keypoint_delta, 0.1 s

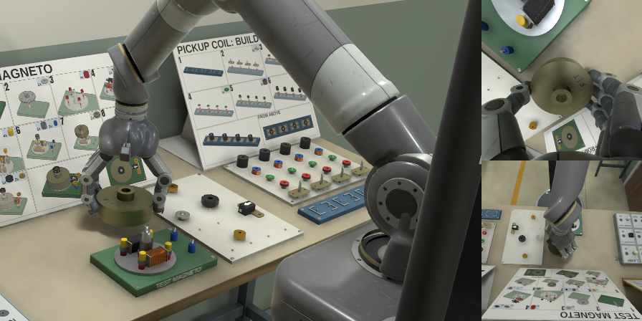R -145 724 1401, 0 100 1, -100 0 1, 105, tips 0 -65 176, 30 56 178, 0 63 178, -30 56 178. Camera 778, 5 40 91, 99 -11 0

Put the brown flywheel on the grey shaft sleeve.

R507458482485500501514500501t500518500i500491500m500489500r500491500
